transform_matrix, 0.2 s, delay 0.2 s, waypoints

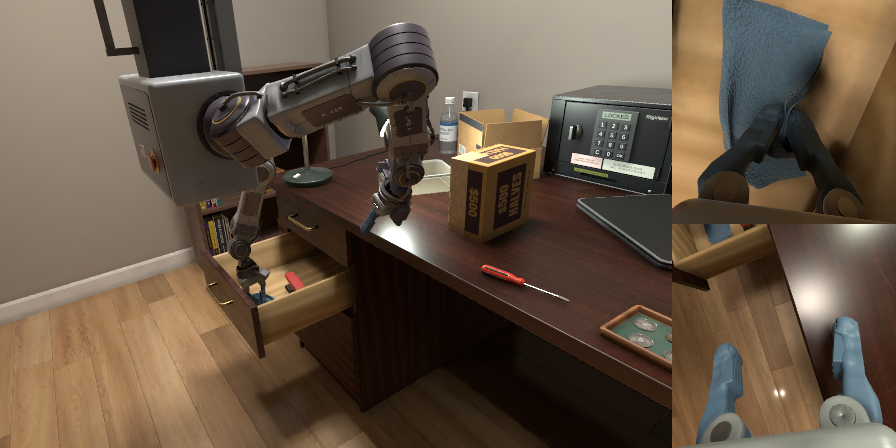R 334 -189 795, 5 50 -87, 100 -9 0, 72. L 168 214 452, 12 -26 -96, -99 0 -12, 2. Base. Camera -218 -883 1194, 48 78 -40, 83 -55 -7
right matrix: 0.077 0.996 0.046 0.334 0.862 -0.090 0.499 -0.189 0.501 0.001 -0.865 0.795; gripper: 0.072
left matrix: -0.034 -0.992 0.120 0.168 -0.966 0.002 -0.259 0.214 0.257 -0.125 -0.958 0.452; gripper: 0.002
base: 0.000 0.000 0.000

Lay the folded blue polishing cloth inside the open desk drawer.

right matrix: 0.075 0.996 0.048 0.334 0.864 -0.089 0.496 -0.188 0.498 0.004 -0.867 0.796
left matrix: -0.034 -0.992 0.121 0.168 -0.966 0.002 -0.258 0.214 0.256 -0.125 -0.959 0.452; gripper: 0.026
base: 0.000 0.001 0.000
